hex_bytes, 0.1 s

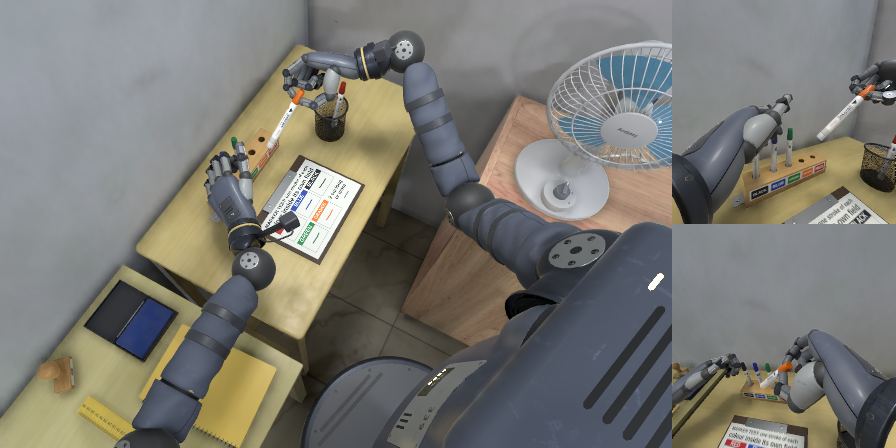R -54 645 568, -59 62 -52, -78 -27 57, 2, tips 18 36 107, 18 59 109, 7 45 63, -10 42 56, -22 42 51. L -145 728 462, 15 54 83, 70 54 -48, 0, tips 64 -96 80, 22 -69 99, 5 -72 105, -12 -67 100, -30 -59 86. Base. Camera 869, 3 90 44, 100 -4 0

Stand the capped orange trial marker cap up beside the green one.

7E481F84F810738785FFF800800800800800800800800800800800800800800800800800800800800800FFF800800800800800800800800800800800800800800800800800800
